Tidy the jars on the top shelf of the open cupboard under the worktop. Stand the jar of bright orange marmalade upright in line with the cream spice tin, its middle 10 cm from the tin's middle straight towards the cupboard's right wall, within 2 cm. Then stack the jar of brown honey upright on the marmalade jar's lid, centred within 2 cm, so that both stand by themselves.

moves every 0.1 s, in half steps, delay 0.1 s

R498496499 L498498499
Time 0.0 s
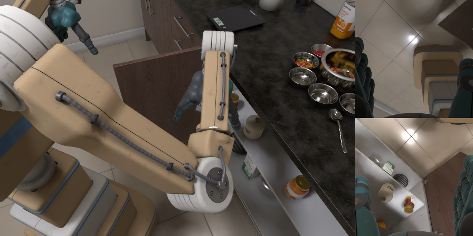C554 R518662369500600500408499539156t500404681i543593684m514593684r486593684l457593684e505615289 L381666469499600500592501461156t500597680i543407683m514407683r486407683l457407683e342627401

R498498499 L498500499
R497504498e497512508 L498504499e504504505
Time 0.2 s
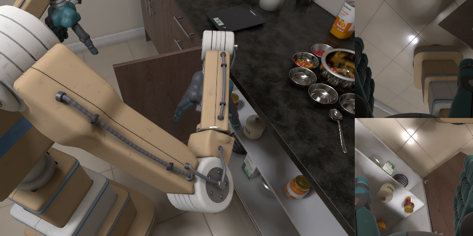C554 R519663369499600500408499539156t500404681i543593684m514593684r486593684l457593684e505615290 L381667469499600500592501461156t500597680i543407683m514407683r486407683l457407683e342627401

R497512498e497520508 L497512498e502514504
R497520498e499526509 L497520498e502522504
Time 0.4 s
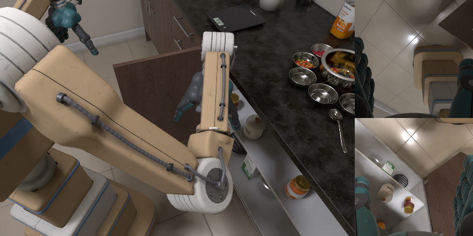C554 R518664369499600500408499539156t500404681i543593684m514593684r486593684l457593684e505617289 L381668469499600500592501461156t500597680i543407683m514407683r486407683l457407683e342629401

R498524499e499532509 L497526498e503526507
R498532499e500538507 L498534499e504532505
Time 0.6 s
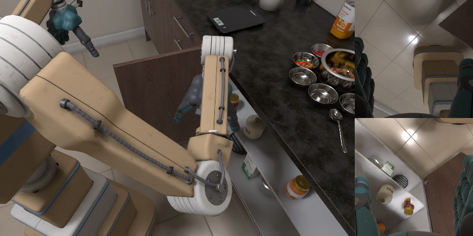C554 R518668369499600500408499539156t500404681i543593684m514593684r486593684l457593684e505620290 L381672469499600500592501461156t500597680i543407683m514407683r486407683l457407683e342632401

R498538499e497544508 L498540499e504538505
R497544498e496548507 L498546499e503540502
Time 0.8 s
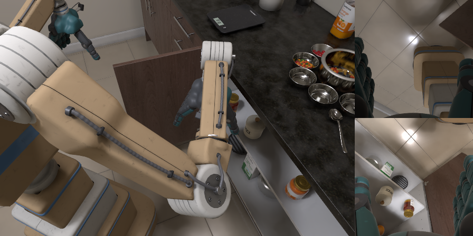C554 R518672369499600500408499539156t500404681i543593684m514593684r486593684l457593684e505625290 L381676469499600500592501461156t500597680i543407683m514407683r486407683l457407683e342636401

R497544498e496548507 L497544498e503540502
R498542499e497546508 L497542498e502540504
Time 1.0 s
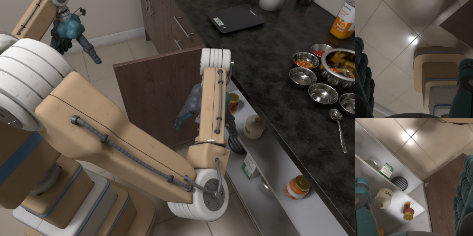C554 R518678369499600500408499539156t500404681i543593684m514593684r486593684l457593684e504630289 L381682469499600500592501461156t500597680i543407683m514407683r486407683l457407683e342641401

R498540499e497544508 L497540498e502540504
R498538499e500542507 L498540499e504538505
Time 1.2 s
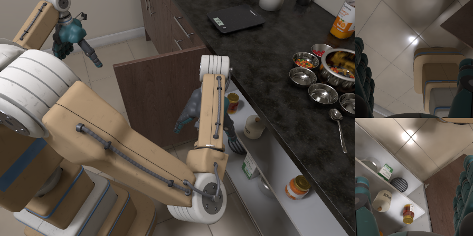C554 R518683369499600500408499539156t500404681i543593684m514593684r486593684l457593684e504634289 L381687469499600500592501461156t500597680i543407683m514407683r486407683l457407683e342646401

R497536498e500542507 L498538499e504538505
R498534499e503540507 L498536499e503538507
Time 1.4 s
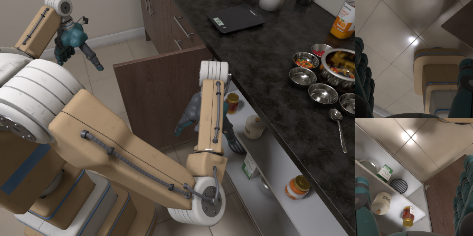C554 R518687369499600500408499539156t500404681i543593684m514593684r486593684l457593684e504639289 L381691469499600500592501461156t500597680i543407683m514407683r486407683l457407683e342651401

R498536499e502542508 L497536498e503538507
R498536499e502542508 L497536498e503538507
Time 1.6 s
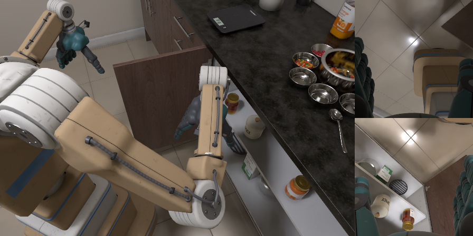C554 R518692369499600500408499539156t500404681i543593684m514593684r486593684l457593684e505643289 L381696469499600500592501461156t500597680i543407683m514407683r486407683l457407683e342655401

R497536498e500542507 L498540499e503538507
R498536499e501542506 L498540499e503538507
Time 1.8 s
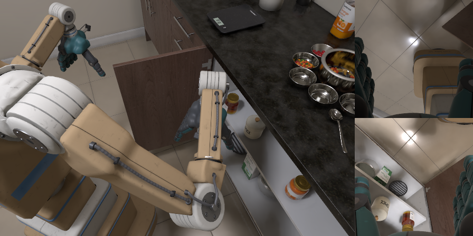C554 R518696369499600500408499539156t500404681i543593684m514593684r486593684l457593684e505647289 L381700469499600500592501461156t500597680i543407683m514407683r486407683l457407683e342660401

R498536499e503540507 L497540498e503540507
R498536499e502542508 L497542498e502540504
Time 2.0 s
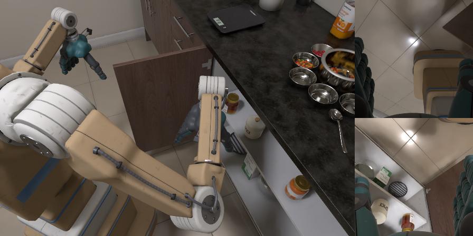C554 R518701369499600500408499539156t500404681i543593684m514593684r486593684l457593684e506651289 L381705469499600500592501461156t500597680i543407683m514407683r486407683l457407683e342665401

R498536499e500542507 L498544496498500499500e504540505
R499536497e503540507 L498544496497500501500e504540505
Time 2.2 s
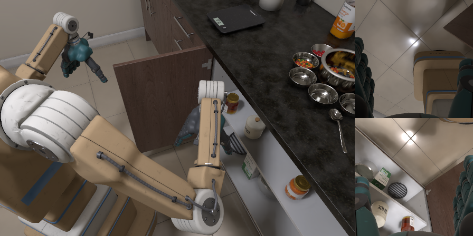C554 R518705369500600500408499539156t500404681i543593684m514593684r486593684l457593684e506656289 L381710468499600499592500461156t500597680i543407683m514407683r486407683l457407683e342670401

R499534497e504540505 L496544495e504540505
R497538498e500542507 L496548495497500501500e503542502
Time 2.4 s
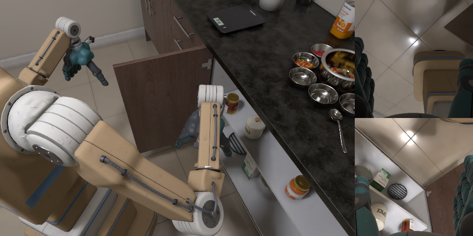C554 R518710369500600500408500539156t500404681i543593684m514593684r486593684l457593684e506659289 L381716468499600499592501461156t500597680i543407683m514407683r486407683l457407683e342674401

R497538498e502542508 L496548495e502542504
R498538499e503542507 L498550496e502542504
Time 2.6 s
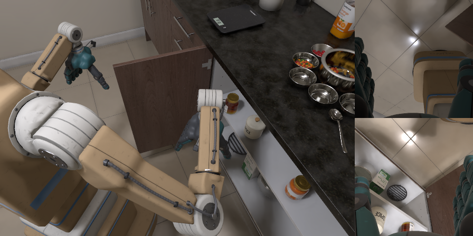C554 R518715369499600500408499539156t500404681i543593684m514593684r486593684l457593684e507664288 L381722468498600498592501461156t500597680i543407683m514407683r486407683l457407683e342679401

R498536499e505540508 L496548495499500502500e503542502
R498536499e503540507 L496548495497500501500e504542505
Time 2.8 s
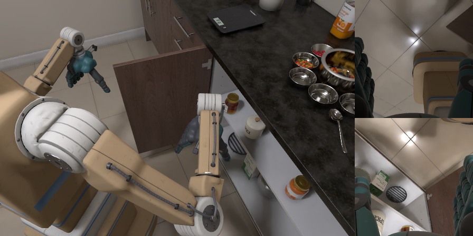C554 R518719369499600500408499539156t500404681i543593684m514593684r486593684l457593684e507668288 L380727467498600497592501461156t500597680i543407683m514407683r486407683l457407683e342684401

R498536499e503540507 L497550493497500501500e502542504
R498534499e506538506 L496548495497500501500e502542504
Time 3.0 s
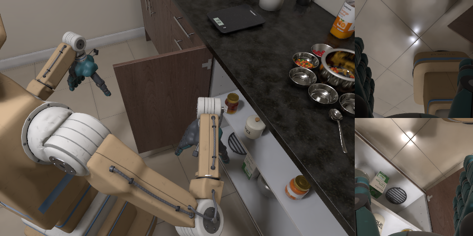C554 R518724369499600500408499539156t500404681i543593684m514593684r486593684l457593684e508672288 L380733467498600496592501461156t500597680i543407683m514407683r486407683l457407683e342689401

R499536497e506540506 L497552493497500501500e502544504
R499538497e506540506 L497550493497500501500e502544504
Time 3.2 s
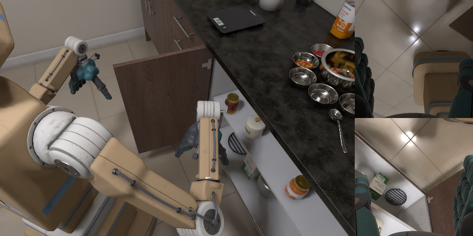C554 R518728369500600500408500539156t500404681i543593684m514593684r486593684l457593684e509675288 L380739466497600495592501461156t500597680i543407683m514407683r486407683l457407683e341694401

R498538499e506540506 L495552492497500501500e503544502
R498538499500500500500e503540507 L494554494497500501500e503544502
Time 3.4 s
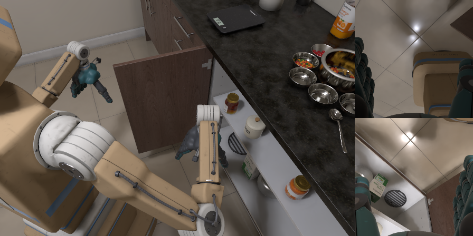C554 R518733369499600500408499539156t500404681i543593684m514593684r486593684l457593684e510679288 L380745465497600494592500461156t500597680i543407683m514407683r486407683l457407683e341700401

R498536499e506538506 L495552492497500501500e503542502
R498534499e507536504 L495550492497500501500e503542502
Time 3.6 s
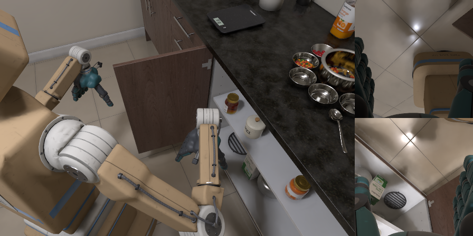C554 R518737369499600500408499539156t500404681i543593684m514593684r486593684l457593684e510683288 L379751465496600492592500461156t500597680i543407683m514407683r486407683l457407683e341705401

R498532499e507534504 L495550492497500501500e503542502
R498532499e509532505 L495550492496500502500e502542504
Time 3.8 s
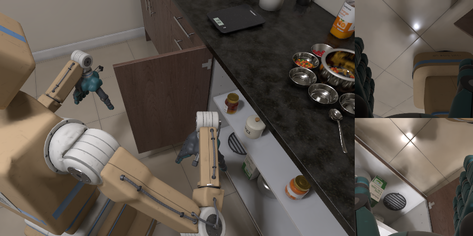C554 R518741369499600500408499539156t500404681i543593684m514593684r486593684l457593684e511686287 L379757464496600491592500461156t500597680i543407683m514407683r486407683l457407683e341710400

R498528499e511530505 L495544492e503542507
R500522500e516522505 L497534493497500501500e501540506
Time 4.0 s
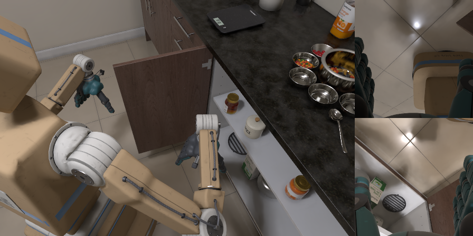C554 R518745369499600500408499539156t500404681i543593684m514593684r486593684l457593684e513689287 L379763463495599490592501461156t500597680i543407683m514407683r486407683l457407683e341715400

R500514500e511516505 L498522496e501528506
R498506499e502512504 L498512499e502514504
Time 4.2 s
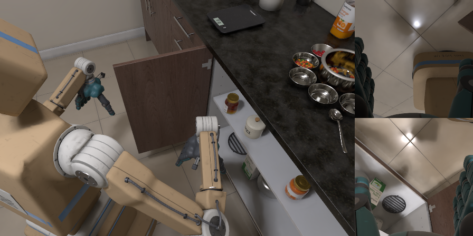C554 R518747369499600500408499539156t500404681i543593684m514593684r486593684l457593684e515690287 L379766463495599489592501461156t500597680i543407683m514407683r486407683l457407683e341718401

L498504499
hold
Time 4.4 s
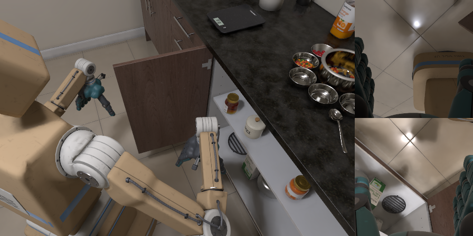C554 R518747369499600500408499539156t500404681i543593684m514593684r486593684l457593684e515690287 L379766463495599489592501461156t500597680i543407683m514407683r486407683l457407683e341719401

hold
hold
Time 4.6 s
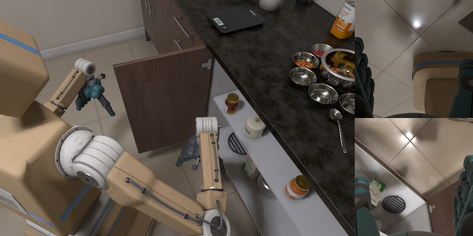C554 R518747369499600500408499539156t500404681i543593684m514593684r486593684l457593684e515690287 L379766463495599489592501461156t500597680i543407683m514407683r486407683l457407683e341719401

hold
R510496495505504496500t500503500i500497500m500497500r500497500l500497500
R523492489510510495500t500508500i500491500m500491500r500491500l500491500
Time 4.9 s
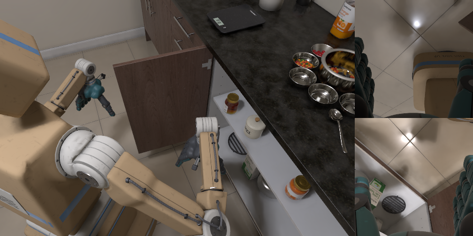C554 R518747369500600501408499539156t500404681i543593684m514593684r486593684l457593684e515689286 L379766463495599489592501461156t500597680i543407683m514407683r486407683l457407683e341719401

R536488480516516493500t500511500i500488500m500488500r500488500l500488500
R548484476518522490500t500510499i500489499m500489499r500489499l500489499
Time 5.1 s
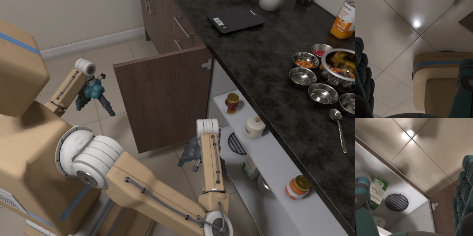C554 R522747368502600505410500544152t500409681i543587684m514587684r486587684l457587684e519679280 L379766463495599489592500461156t500597680i543407683m514407683r486407683l457407683e341719401

R554482474522524488500t500510499i500489500m500489500r500489500l500489500
R558482475523526486500t500510499i500489500m500489500r500489500l500489500
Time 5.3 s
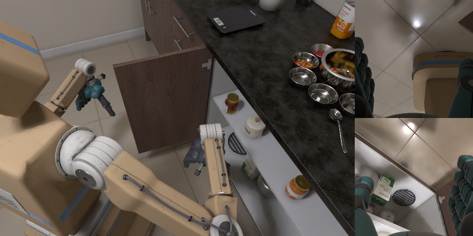C554 R528745365507599512414500552138t500415681i543579684m514579684r486579684l457579684e523665274 L379766462495599489592500461156t500597680i543407683m514407683r486407683l457407683e341719401

R559482473522526483500t500510499i500488500m500488500r500488500l500488500
R559480473520526482500t500511500i500489500m500489500r500489500l500489500
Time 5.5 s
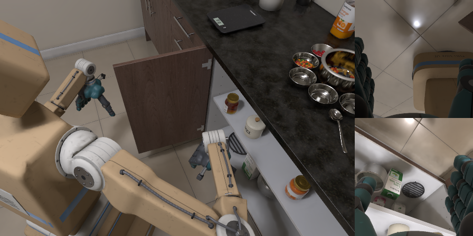C554 R535744363514597518420500561126t500421681i543573684m514573684r486573684l457573684e525649272 L379766462495599489592500461156t500597680i543407683m514407683r486407683l457407683e341719401

R559480473520526482500t500511500i500489500m500489500r500489500l500489500
R559480473519524481500t500511500i500496500m500496500r500496500l500496500
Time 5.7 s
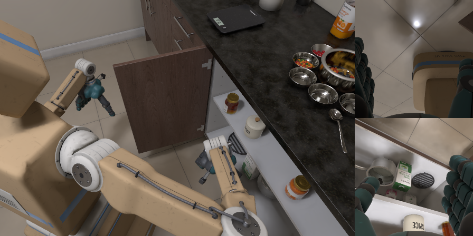C554 R541742360523594524427500569113t500427681i543566684m514566684r486566684l457566684e527633275 L379766463495599489592501461156t500597680i543407683m514407683r486407683l457407683e341719401

R556482474517522480500t500510500i500496500m500496500r500496500l500496500 L498498499
R551482475516524482500t500504500i500496500m500496500r500496500l500496500e507426561
